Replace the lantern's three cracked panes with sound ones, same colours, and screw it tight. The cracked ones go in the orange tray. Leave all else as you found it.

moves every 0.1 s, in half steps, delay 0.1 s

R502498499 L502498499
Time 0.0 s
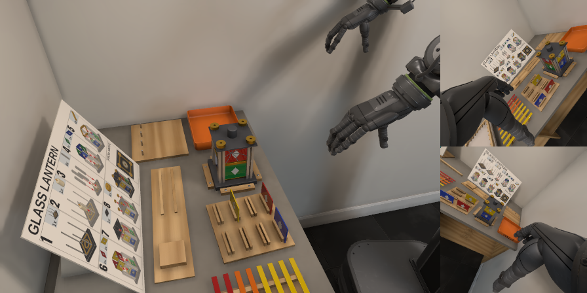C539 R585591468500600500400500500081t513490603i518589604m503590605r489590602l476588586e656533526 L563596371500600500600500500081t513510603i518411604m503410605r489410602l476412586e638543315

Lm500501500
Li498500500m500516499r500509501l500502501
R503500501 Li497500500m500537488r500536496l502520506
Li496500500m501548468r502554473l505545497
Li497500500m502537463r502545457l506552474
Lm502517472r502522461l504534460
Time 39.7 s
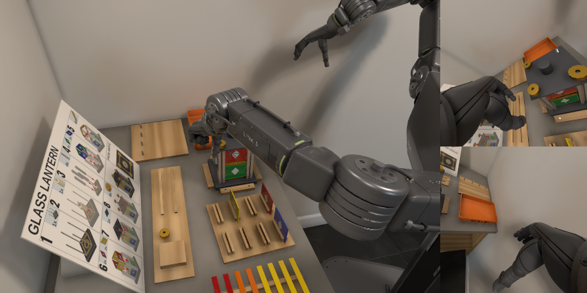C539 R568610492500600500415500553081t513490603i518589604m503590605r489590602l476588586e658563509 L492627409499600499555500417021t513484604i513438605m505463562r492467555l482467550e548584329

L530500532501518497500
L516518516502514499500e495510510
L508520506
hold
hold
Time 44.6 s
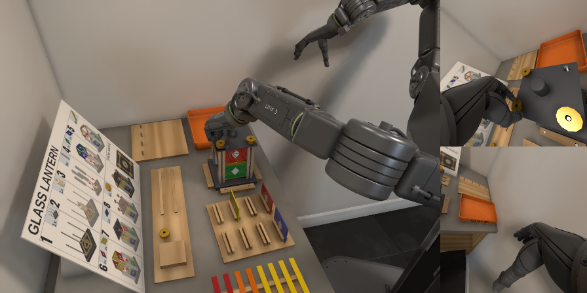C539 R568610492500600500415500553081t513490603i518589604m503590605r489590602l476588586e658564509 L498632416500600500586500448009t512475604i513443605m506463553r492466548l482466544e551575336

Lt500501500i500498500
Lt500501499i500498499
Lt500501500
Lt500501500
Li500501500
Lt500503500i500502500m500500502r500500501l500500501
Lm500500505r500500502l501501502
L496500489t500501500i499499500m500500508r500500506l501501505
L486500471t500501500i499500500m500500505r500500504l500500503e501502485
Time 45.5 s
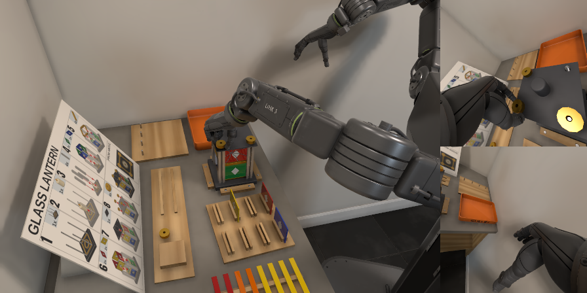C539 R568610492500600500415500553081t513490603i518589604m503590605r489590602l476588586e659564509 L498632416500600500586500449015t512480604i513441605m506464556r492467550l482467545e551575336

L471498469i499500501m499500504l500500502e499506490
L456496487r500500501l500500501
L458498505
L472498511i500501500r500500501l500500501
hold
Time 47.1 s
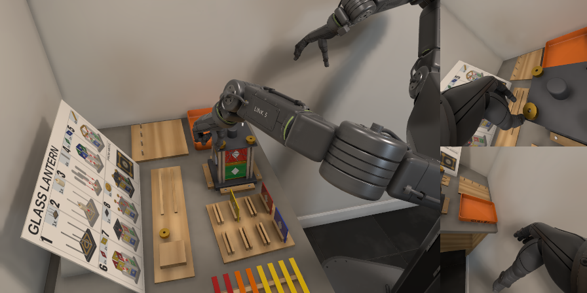C539 R568610492500600500415500553081t513490603i518589604m503590605r489590602l476588586e659564509 L492632415500600500586500449016t511480604i512440606m505464562r492467555l482467550e549577338

L534498558t504500501
L550498532t510496501e507480516
L569498492500500500500t511489501e519468475
L541500459t505493500
L495498447t500498500
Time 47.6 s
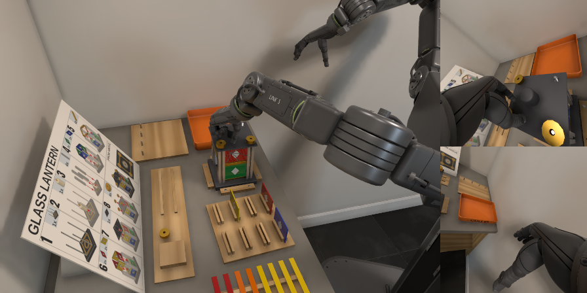C539 R568610492500600499415500553081t513490603i518589604m503590605r489590602l476588586e658563509 L502632421500600500586500448016t514481605i512440606m505464562r492467555l482467550e551573341

L473498437t498501500
L471500436
L453502465
L439500505i500510498e481522540
L464498539i500504499
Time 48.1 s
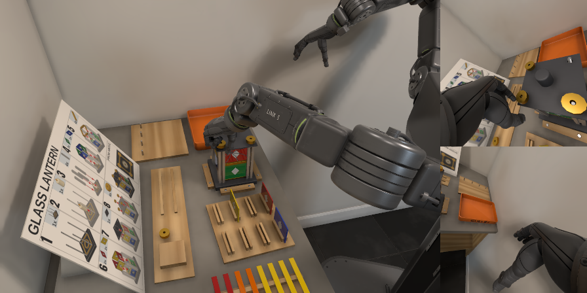C539 R568610491500600500415500553081t513490603i518589604m503590605r489590602l476588586e658563509 L496632411501600500586500448016t513481605i512439606m505464562r492467555l482467550e552574332

L510498549i500501500
L530498560
L532496559
L550498532t509495500
L566500491t510489499e518470473
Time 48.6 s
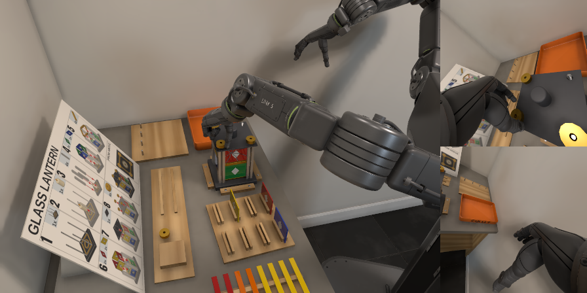C539 R568610491500600500415500553081t513490603i518589604m503590605r489590602l476588586e658563509 L497632421500600500586500448024t508489605i513441606m505464562r492467555l482467550e550575342

L539500460t504494499
L495498447t500499500
L475498437
L473500435
L454500462
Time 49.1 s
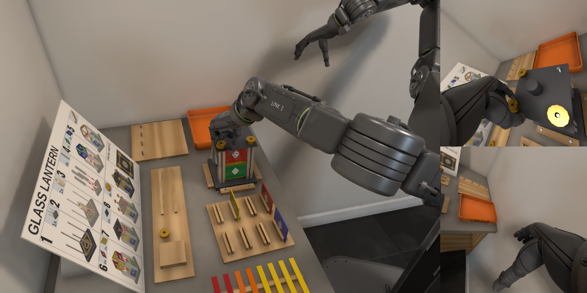C539 R568610492500600499415500553081t513490603i518589604m503590605r489590602l476588586e659563509 L500631415500600500585500448019t513480605i513433606m505464563r492467555l482467550e552573336

L437500506i500510499
L464498539i500504499e485512557
L509500552i500501500
L530498560
L532496559
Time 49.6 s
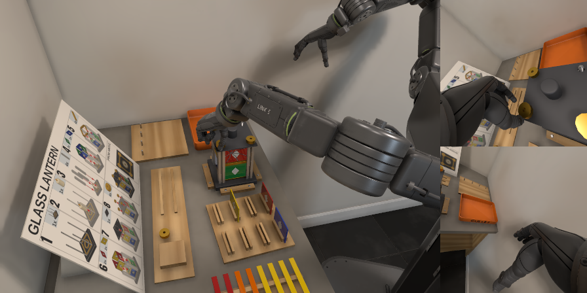C539 R568610492500600500415500553081t513490603i518589604m503590605r489590602l476588586e658563509 L494632416501600500586499449017t506482604i513441605m505464562r492467555l482467550e550575339

L552496531t510496500
L569498492t511489500e518470473
L539500460
L496498449t500498500
L473498437t498500500
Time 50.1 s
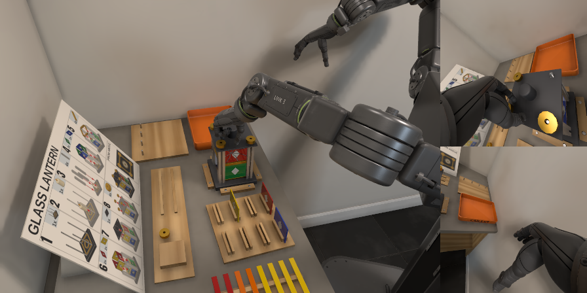C539 R568610492500600499415500553081t513490603i518589604m503590605r489590602l476588586e659563509 L503632418500600500586500448015t515480605i513441606m505464562r492467555l482467550e552571339

L473498435t498501500
L452500463i499505499
L437500506i499510499e481524540
L464498539i500504499
L510500551i500501500
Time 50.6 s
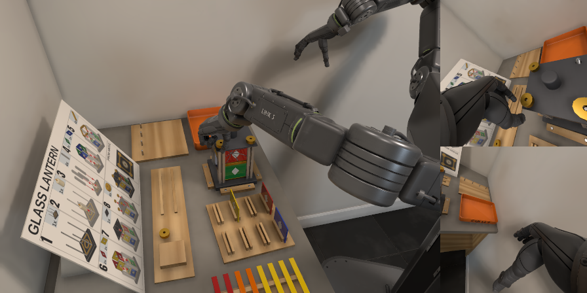C539 R568610491500600500415500553081t513490603i518589604m503590605r489590602l476588586e658563509 L493631412501600500586499448015t513480605i513441605m505464563r492467555l482467550e551575334

L532498559
L533498561
L550496532t510496500
L567498493t511489500e519470475
L539498460t504494500
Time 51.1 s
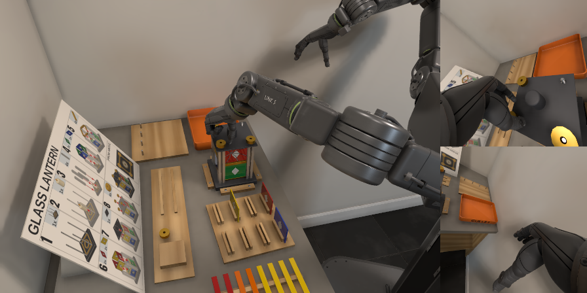C539 R568610491500600500415500553081t513490603i518589604m503590605r489590602l476588586e659563509 L499632422500600500586500448018t512483605i513441606m505464563r492467555l482467550e550574343

L496498449t500498500
L475498437t498500500
L473500435t498501500
L455502464
L437500506i499510499e481524540
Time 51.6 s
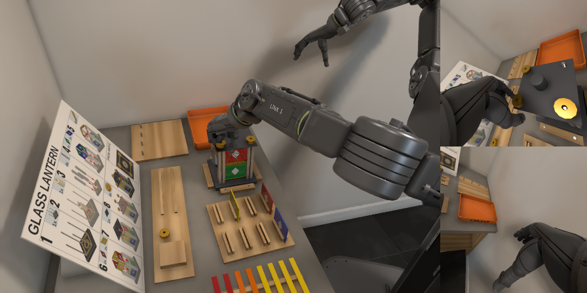C539 R568610492500600499415500553081t513490603i518589604m503590605r489590602l476588586e659563509 L499632412500600500586500448018t513480605i513435606m505464563r492467555l482467550e552573333

L464498539
L508498550i500501500
L532498559
L532498559
L552498531t511495500
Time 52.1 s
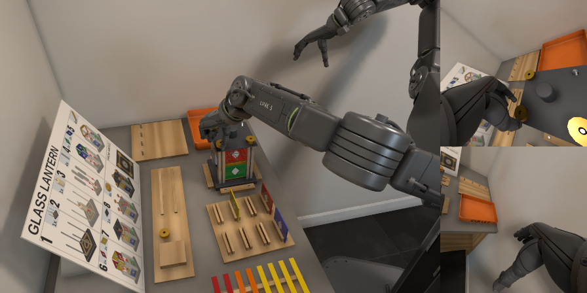C539 R568610491500600500415500553081t513490603i518589604m503590605r489590602l476588586e658564509 L495632418501600500586499448023t503488604i513441606m505464563r492467555l482467550e551574340

L567498493t512489500e519470475
L540500462t505493499e517476455
L495498447t500499500
L473498437t498501500
L478500432
